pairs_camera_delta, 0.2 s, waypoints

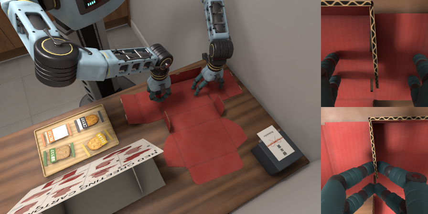R -7 -45 856, -2 52 86, 94 -27 19, 0, tips 18 -4 130, 19 8 131, -19 5 130, -19 -5 130. L 208 -92 926, -3 50 87, 94 -27 19, 105, tips 19 62 133, 19 -59 134, -19 -61 133, -19 60 133. Base. Camera 774, 3 -50 -87

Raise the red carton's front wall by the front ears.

R: position x=-2 y=+1 z=+3 rotation rx=-1.1 ry=+0.2 rz=+0.0 grip=+1 thumb thumb_x=+1 thumb_y=+21 thumb_z=-12 index index_x=+0 index_y=-34 index_z=-24 middle middle_x=+0 middle_y=-31 middle_z=-23 ring ring_x=+0 ring_y=+31 ring_z=-22 | L: position x=+0 y=+0 z=-2 rotation rx=-0.1 ry=-0.2 rz=-0.1 grip=+7 thumb thumb_x=+0 thumb_y=+3 thumb_z=-1 index index_x=+0 index_y=-7 index_z=-2 middle middle_x=+0 middle_y=-5 middle_z=-1 ring ring_x=+0 ring_y=+5 ring_z=-1 | base forward=+0 left=+0 turn_left=+0.0
